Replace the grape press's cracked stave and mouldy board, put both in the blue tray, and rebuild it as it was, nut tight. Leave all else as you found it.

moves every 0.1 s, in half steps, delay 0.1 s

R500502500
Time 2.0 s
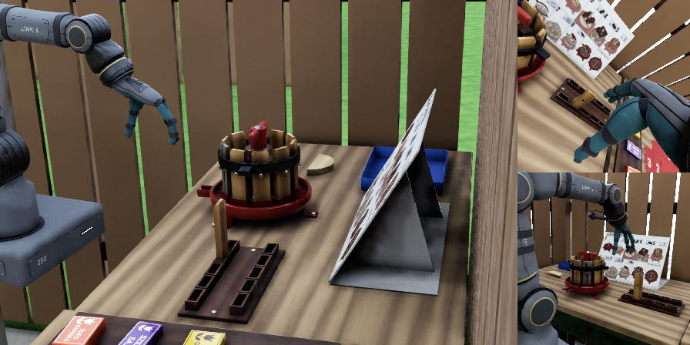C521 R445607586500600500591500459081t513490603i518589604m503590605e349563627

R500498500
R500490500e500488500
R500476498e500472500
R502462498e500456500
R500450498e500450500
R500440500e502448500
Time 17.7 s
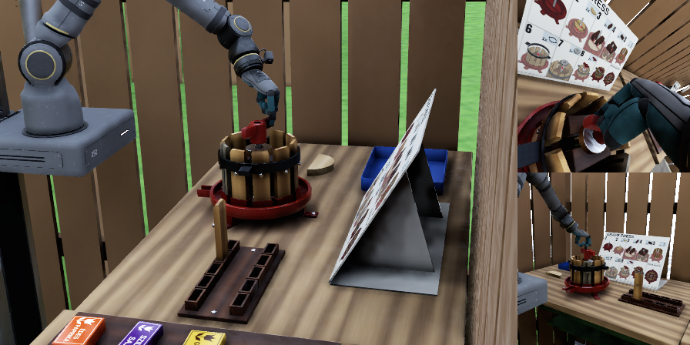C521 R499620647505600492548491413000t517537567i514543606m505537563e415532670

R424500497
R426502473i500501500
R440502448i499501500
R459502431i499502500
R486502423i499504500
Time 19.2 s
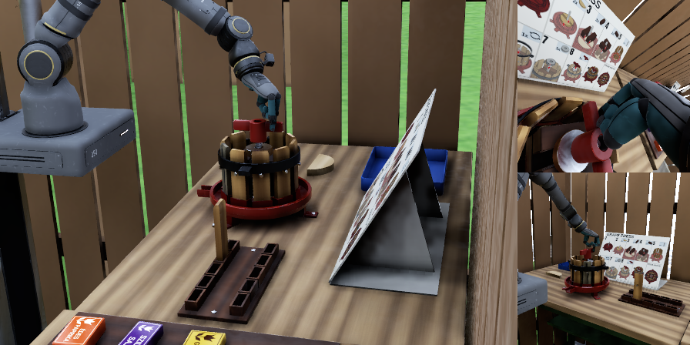C521 R503619637504600492548491413000t517537567i514544606m505537563e418535667

R469500570i499503500
R452502554i499502500
R442502536
R447502516i500501499
R456502503
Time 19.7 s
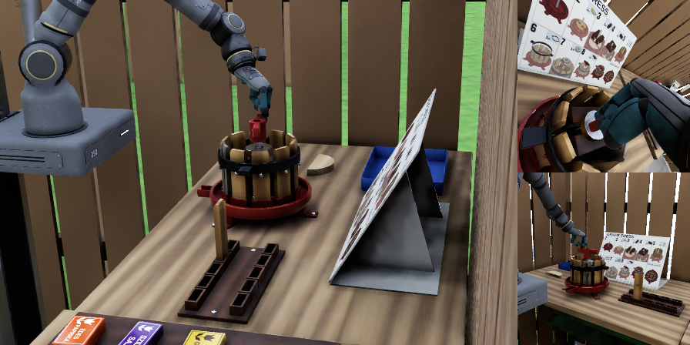C521 R495619649505600492549491413000t517537567i514544606m505537563e412530670

R478502500i499501500
R496498500
R506480500i499502500
R504462500i500501500
R502464500i500499500
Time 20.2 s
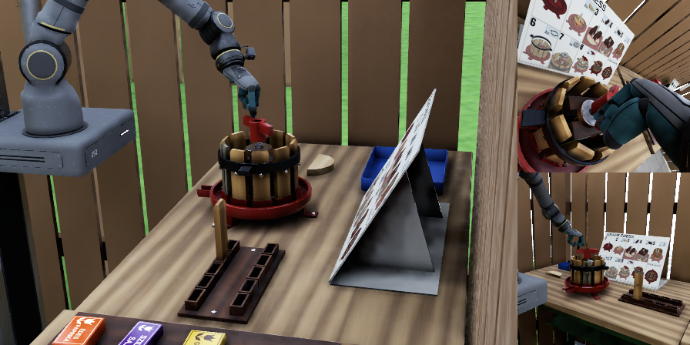C521 R492617650504600492548491413000t517537567i514541605m505537563e409529670

R500480500
hold
hold
hold
Rt500501502i500502501
Rt499499515i499514503m499500510
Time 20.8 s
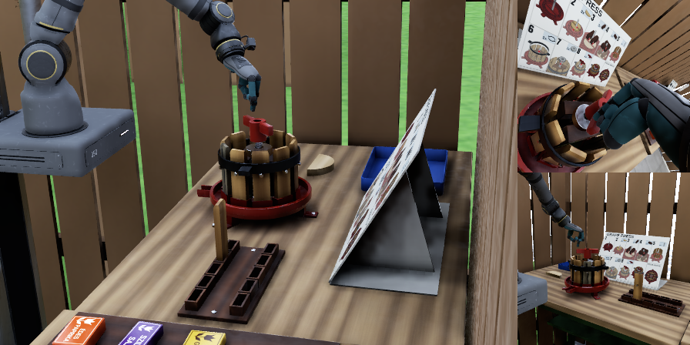C521 R492613650504600492548491413000t517537568i514541605m505537563e407528669

Rt497484532i501530503m499511528
Rt496464534i502537501m499537540
Rt497456520i504532498m501549531
Rt498467506i503521497m501541514
Ri504515497m501523502
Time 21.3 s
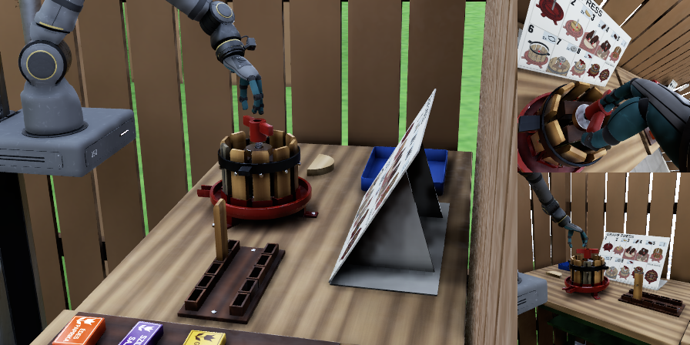C521 R492613650504600492548491413071t513497605i517580607m505581606e408528669

Rt499493498
Rt500497499m500503499
hold
hold
Rt500499500
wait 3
R503486492502486504500t500506501i500494500m500494500
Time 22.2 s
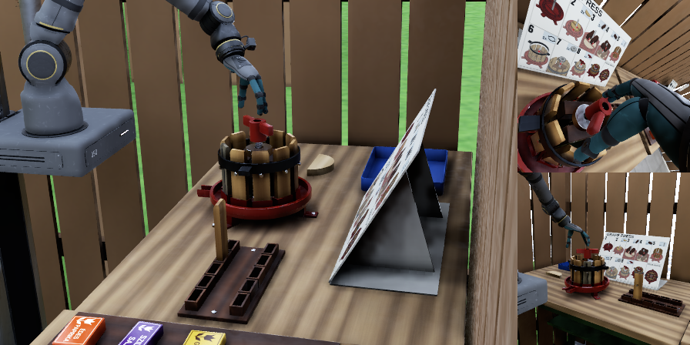C521 R492613650504600492548491413081t513489603i520588605m505589605e408528669

R507470485504472506500t500511501i500489500m500488500
R511456479507462508500t500512501i500488500m500487500
R513454483507458510500t500513500i500490500m500488500
R513454487507456510500t500506500i500497500m500497500
R511456489507454508500t501520499i500490500m500491499
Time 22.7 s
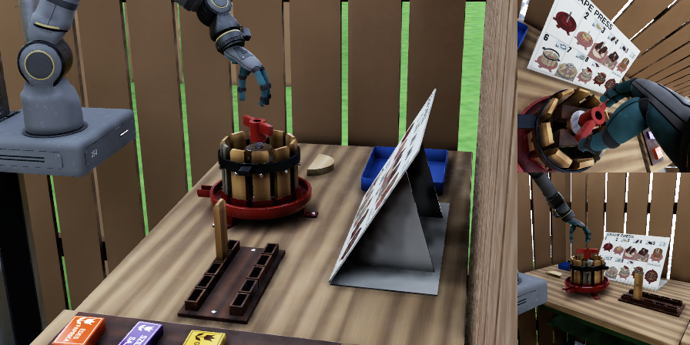C521 R493605647500600496567497426057t513504604i520573605m505574605e402525666

R509462491505454508500t500503500i500498500m500497500
R510468493503454508500t500514499i500492500m500492500
R508474497502452506500t499494500i500502500m500501501
R506478498502452506500
R504482498500452504500
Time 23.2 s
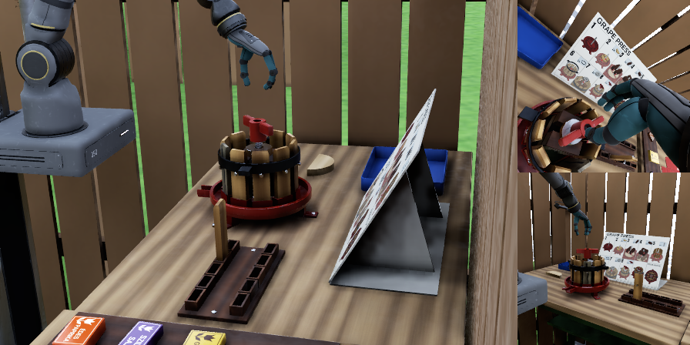C521 R495597646495600499589504454042t513514604i520568605m505569605e399524662

R504486498500454504500
R504492498500454504500
R502496496500452502500
R500502496500452502500
R500506494502452500500
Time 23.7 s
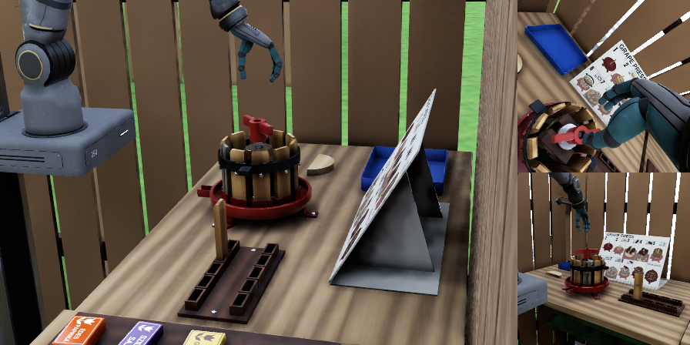C521 R496594646493600497599506488050t512508604i520570605m505571606e398524659

R497514492502452498500
R497520488502452498500
R493532484504454496500
R493542480504454496500
R490562477506454494500
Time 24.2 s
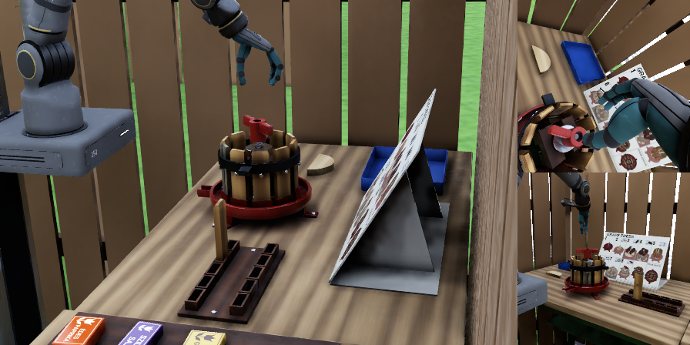C521 R495598643496600497597505524050t512508604i520570605m505571606e400526652

R490578473506456494500
R492586476506464496500
R495584484504474498500
R497572492
R498558498
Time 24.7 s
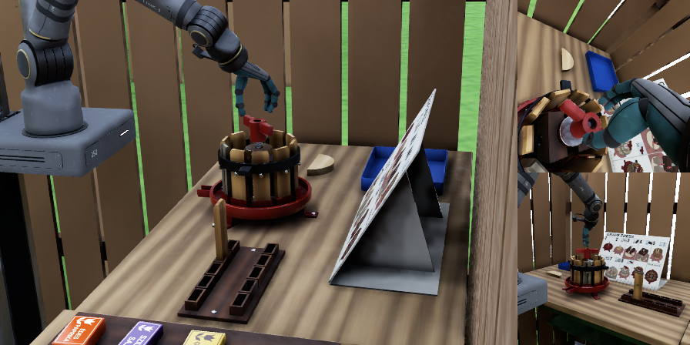C521 R494614639500600500587500550050t512508604i520570605m505571606e405533640

R498538498
hold
hold
hold
R502502496500498500500
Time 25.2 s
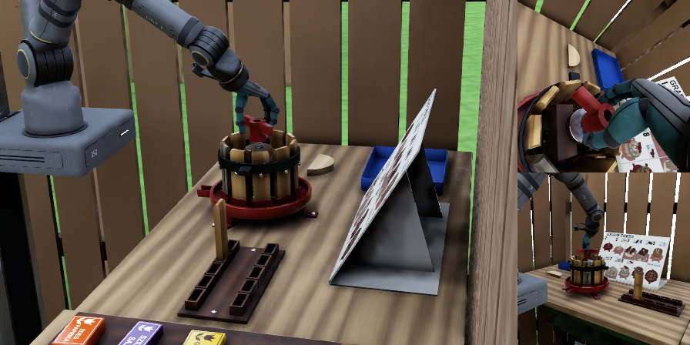C521 R493620639500600500586500550050t512508604i520570605m505571606e406535638

R504502494500494500500
R504502494
hold
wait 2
Rt501506500i500495500m500495500
hold
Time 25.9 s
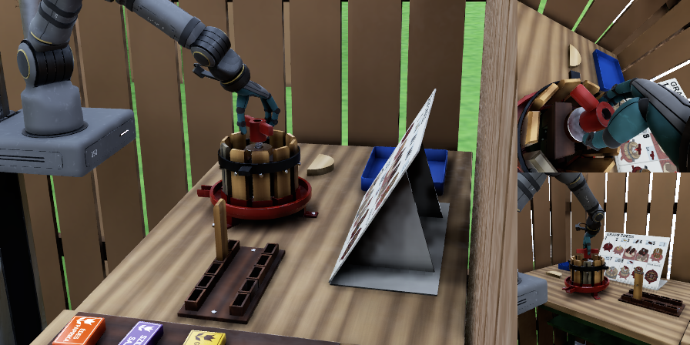C521 R494620638500600500585500553050t512508604i520570605m505571606e407536637

Ri500495500m500495500
Rt500504500i500495500m500494500
Rt500504500i500495500m500494500
Rt500504500i500495500m500499500
Rt500504500i500501500
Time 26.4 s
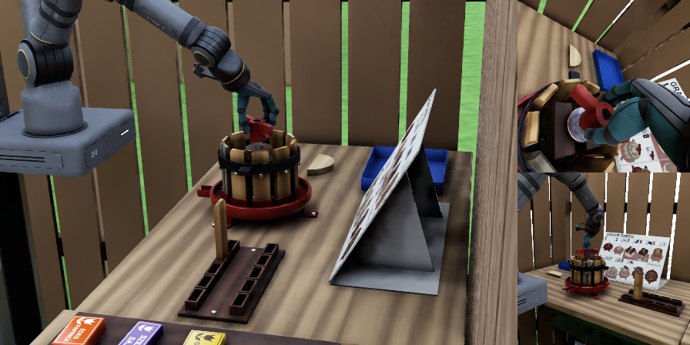C521 R494620638500600500585500553035t513516604i520563606m505564606e407536637

Rt500504500
Rt500504500
Rt500504500
Rt500504500
Ri500497500m500496499
Rt500509498i500494499m500493498
Rt501514495i499491498m500490497
Rt501515495
Rt501516495i499492498m500490497
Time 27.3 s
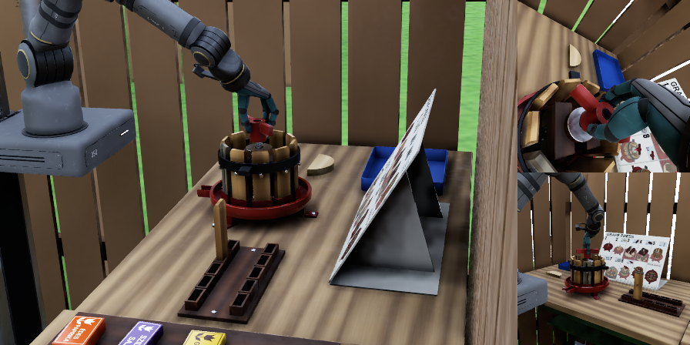C521 R494620638500600500585500553028t513522604i520562605m505563605e407536637

Rt501511498i500495500m500493499
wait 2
Ri499495499
R500488500
R500466500
R500440500t501512497i499494499m500492498
R498426500t501514496m500492497
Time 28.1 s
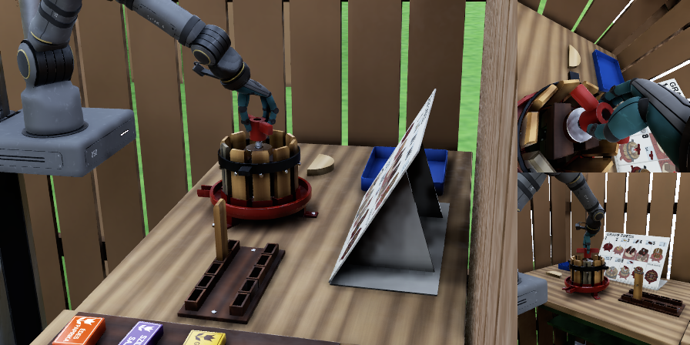C521 R494615638500600500585500553029t513521605i520562605m505563606e406534639

R485434493t501516495i499493498m500491497
R463462481498502500500
R439496462
R418528444500504500500
R409550430
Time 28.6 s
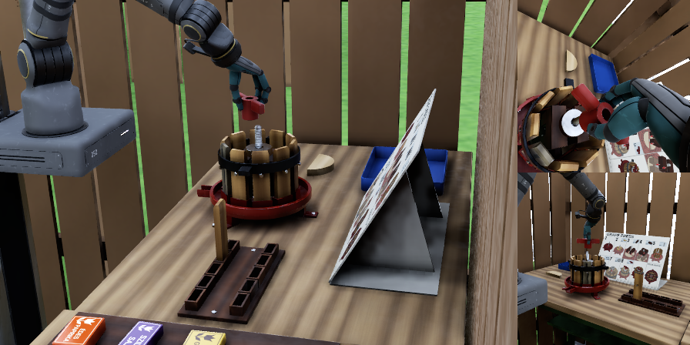C521 R487608634500600499585500552028t514522604i520562605m505563606e398529642

R410566422500504500500
R420582424500504502500
R433594427e485530437
R445608434502502502500e491544426
R456616443
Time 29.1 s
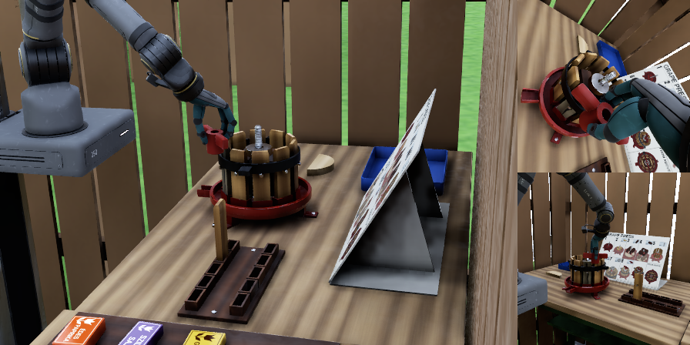C521 R469625617500600500587500550028t514522604i520562605m505563606e393533631

R467626454500502500500
R477630466
R486624477
R493610488
R496586494
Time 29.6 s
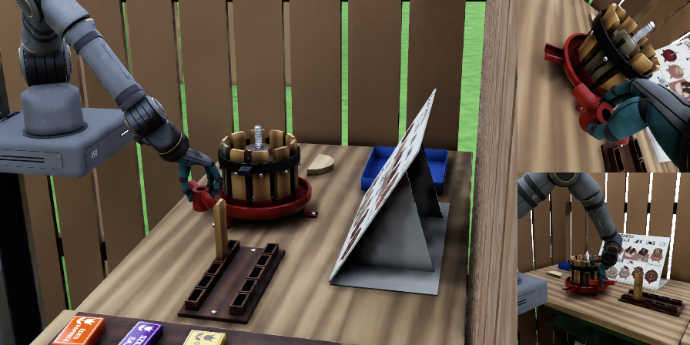C521 R463652609500600500587500549028t514522604i520562605m505563606e395550615

R498562498
R500536500
R500516500
hold
R500502500
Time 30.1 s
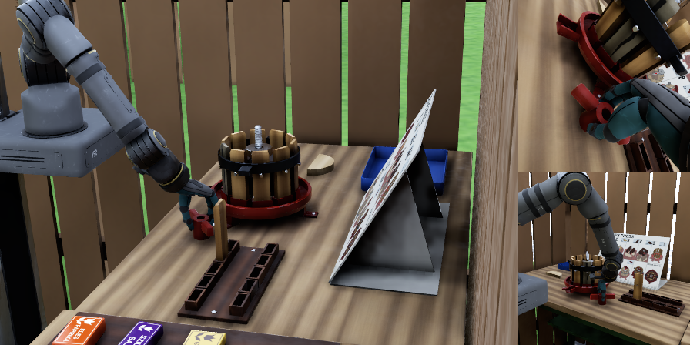C521 R463663608500600500587500549028t514522604i520562605m505563605e396556612

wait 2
R500504500t500508498i499497500m500495499
Rt500501500i500500501m500500501
Rt500499500i500501500m500501500
Rt500499500i500502500m500502500
Rt500498500m500502500
Rt500498500i500503500m500503500
Rt500490500i500507500m500507500
Ri500506500m500505499
Rt499493500i500503500m500502499
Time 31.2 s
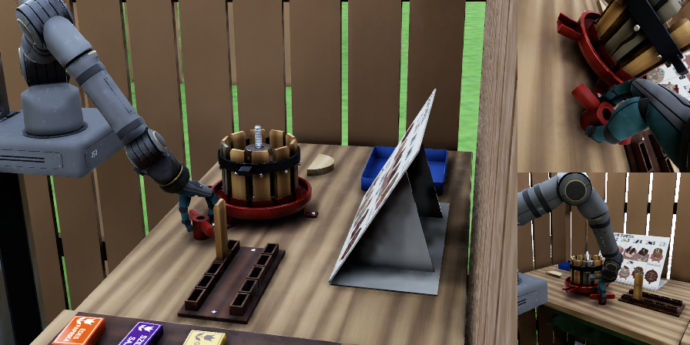C521 R463663608500600500587500549042t513514605i520568605m505569606e396556612

hold
hold
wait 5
R500488500
R500466500
R500458500
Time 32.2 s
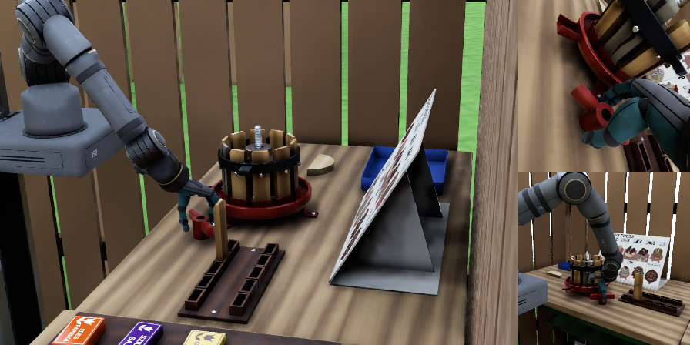C521 R463661608500600500587500549048t513510605i520570605m505570605e395554613

R500470500
hold
hold
hold
R500474502502496500500t500497500i500502500m500502500
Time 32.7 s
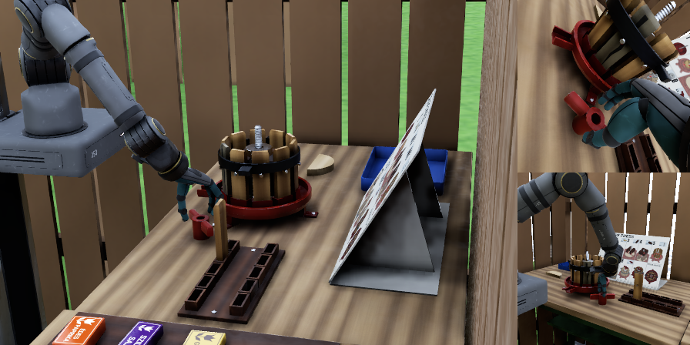C521 R462657608500600500587500549048t513510605i520570605m505570605e395551614

R498442502502492500500t500492500i500508500m500508500
R498404502502482500500t500487500i500513500m500512500
R504384500500474500500m500510500
R523376506500466500500
R543380517500464498500
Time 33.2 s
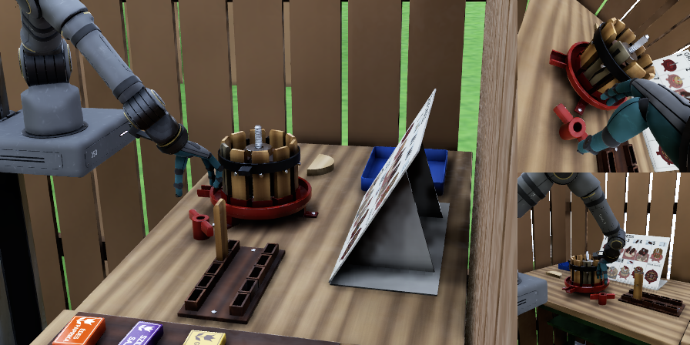C521 R463637609500600500579500561073t513497605i520582605m505582605e393541622

R561390536500464498500
R570402553500468498500
R577414569500474498500
R580424578500478498500
R581442588502480498500
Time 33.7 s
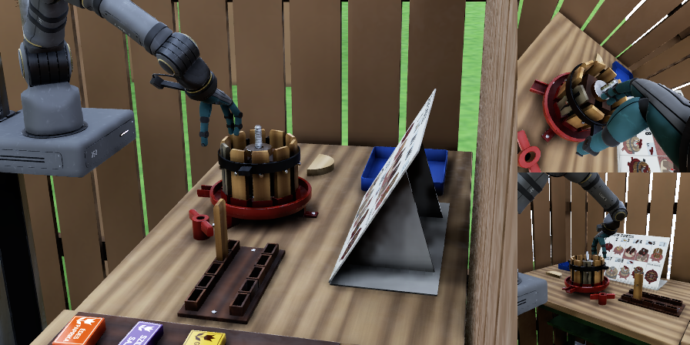C521 R479614620501600500563499577074t513496605i520583605m505582605e400537630

R577468593502480500500
R566514583502482500500
R553556570502486500500
R535592546502490500500
R520606527
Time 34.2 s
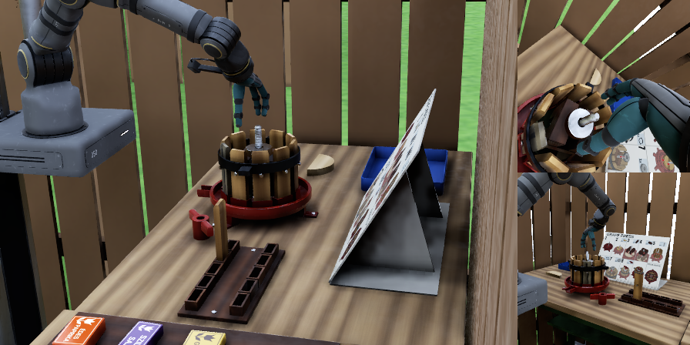C521 R492618637501600502553498585074t513496605i520583605m505582605e411543631

R509594511500496500500
R502572504
R500542500
hold
hold
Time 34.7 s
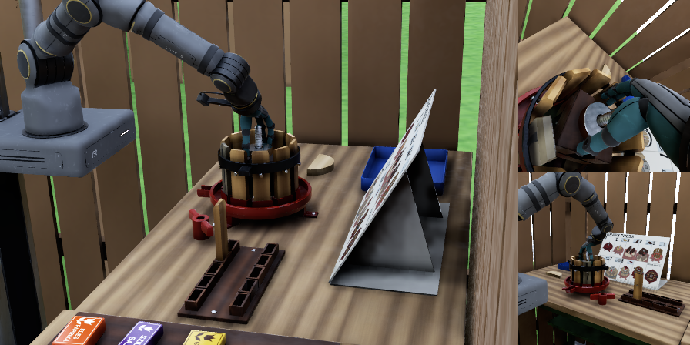C521 R493632639501600502551498586074t513496605i520583605m505582605e415549628

hold
R502502494
R503502490
R503502490
hold
hold
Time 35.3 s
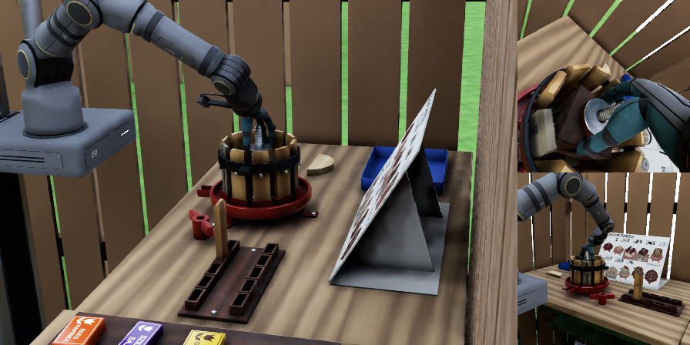C521 R494632637501600502551498586074t513496605i520583605m505582605e415550627

hold
Rt500505500i500495500m500495500
hold
Ri500496500m500495500
Rt500504500i500496500m500495500
Rt500504500i500495500m500495500
Rt500504500m500495500
